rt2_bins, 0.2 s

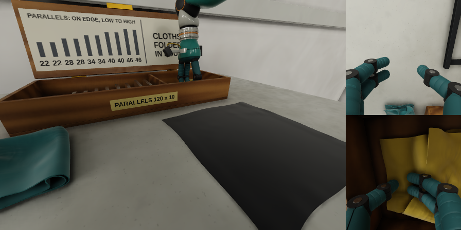R 589 -288 28, -17 1 -99, 99 0 -17, 13, tips 0 -16 146, 12 14 146, -12 14 146. L 404 404 146, 1 0 -100, 100 1 1, 44, tips 0 31 146, 12 -30 147, -12 -30 146. Base. Head -25 26. Camera 187 -39 160, 82 -38 -44, -42 -91 0

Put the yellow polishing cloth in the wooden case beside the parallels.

0 130 128 128 129 121 128 224 128 128 128 128 129 128 128 129 128 128 128 128 128 128 128 167 128 128 128 128 128 128 128 128 128 128 128 128 128 128
